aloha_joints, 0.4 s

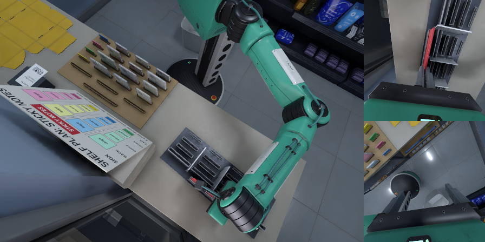R joints 152 82 -117 119 -65 115 -139, 378 -439 340, 0 0 -100, 0 -100 0, 110. L joints 85 85 -74 75 87 -100 -80, 482 732 174, 0 0 -100, -94 -34 0, 3. Torso joints 578. Base. Camera 591 595 795, -23 -24 -94, -86 51 8
[1.479, 1.485, -1.292, 1.312, 1.516, -1.747, -1.404, 0.03, 2.660, 1.424, -2.050, 2.074, -1.126, 2.014, -2.428, 1.00, 0.578, 0.000, 0.000, 0.000]

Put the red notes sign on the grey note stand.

[1.461, 1.491, -1.300, 1.318, 1.524, -1.722, -1.404, 0.00, 2.659, 1.423, -2.050, 2.073, -1.126, 2.013, -2.427, 1.00, 0.578, 0.000, 0.000, 0.000]
